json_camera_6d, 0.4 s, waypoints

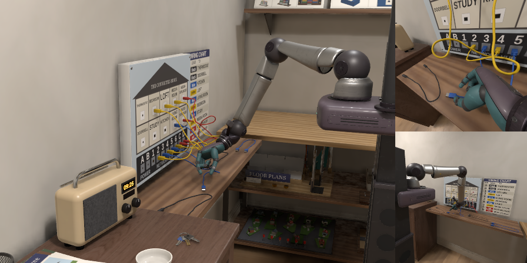R 31 154 1750, -8 86 -50, -99 -4 10, 14, tips 15 26 125, 15 67 126, 6 43 74, -10 41 66, -22 39 59. Base. Camera 624, 1 -97 -24
{"arm": {"position": [0.031, 0.154, 1.750], "rotation": [-0.063, -0.505, -0.861, -0.994, -0.041, 0.097], "gripper": 0.014, "thumb": [0.015, 0.026, 0.125], "index": [0.015, 0.067, 0.126], "middle": [0.006, 0.043, 0.074], "ring": [-0.010, 0.041, 0.066], "little": [-0.022, 0.039, 0.059]}, "base": [0.000, 0.000, 0.000]}

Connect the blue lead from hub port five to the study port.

{"arm": {"position": [0.022, 0.161, 1.756], "rotation": [0.014, -0.507, -0.862, -1.000, -0.013, -0.008], "gripper": 0.014, "thumb": [0.015, 0.026, 0.124], "index": [0.015, 0.067, 0.126], "middle": [0.006, 0.043, 0.074], "ring": [-0.010, 0.041, 0.066], "little": [-0.021, 0.039, 0.059]}, "base": [0.000, 0.000, 0.000]}
